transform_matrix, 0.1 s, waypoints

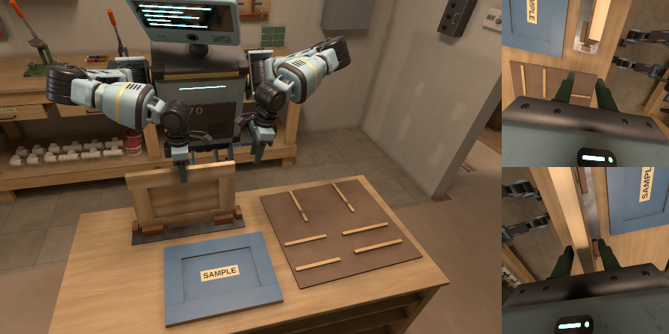R 443 -104 249, 0 -1 -100, 100 1 0, 46. L 440 134 287, 0 -17 -99, -100 -1 0, 40. Base. Camera 1208 -77 869, -76 20 -62, 22 97 3
right matrix: -0.011 1.000 0.003 0.443 1.000 0.011 -0.007 -0.104 -0.007 0.003 -1.000 0.249; gripper: 0.046
left matrix: 0.010 -1.000 -0.002 0.440 -0.986 -0.010 -0.166 0.134 0.166 0.003 -0.986 0.287; gripper: 0.040
base: 0.000 0.000 0.000

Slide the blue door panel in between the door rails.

right matrix: -0.010 1.000 -0.005 0.443 1.000 0.010 -0.005 -0.104 -0.005 -0.005 -1.000 0.299
left matrix: 0.010 -1.000 -0.001 0.439 -0.986 -0.010 -0.166 0.134 0.166 0.003 -0.986 0.287
